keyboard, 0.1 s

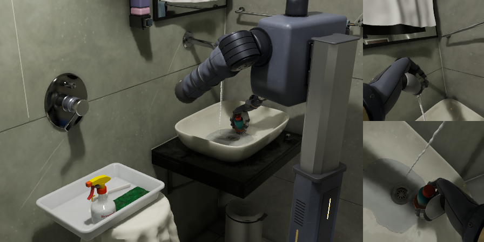R 287 845 1988, 0 100 0, -79 0 62, 47, tips 16 15 124, 21 78 125, 3 77 126, -13 69 122, -27 72 109. L 221 455 1966, 18 67 72, 45 59 -67, 0, tips 16 -38 122, 16 -56 124, 7 -45 62, -10 -43 56, -22 -42 51. Base. Camera 1622, 0 38 93, 100 0 0

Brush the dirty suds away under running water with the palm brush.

R> x15
